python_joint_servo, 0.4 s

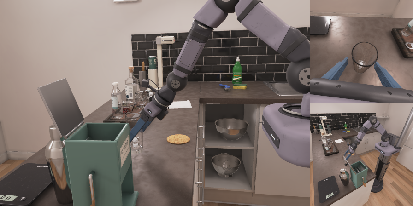R joints 19 38 114 -19 -11 -166, 588 -166 76, 61 -14 -78, -23 -97 0, 96. Torso joints 923. Camera 331 728 445, 19 -95 -26, -98 -18 -4
arm.servo_j([0.338, 0.665, 1.992, -0.338, -0.200, -2.897])
arm.gripper.move(0.096)
torso.move(0.923)

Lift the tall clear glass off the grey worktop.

arm.servo_j([0.338, 0.757, 1.905, -0.337, -0.227, -2.890])
arm.gripper.move(0.082)
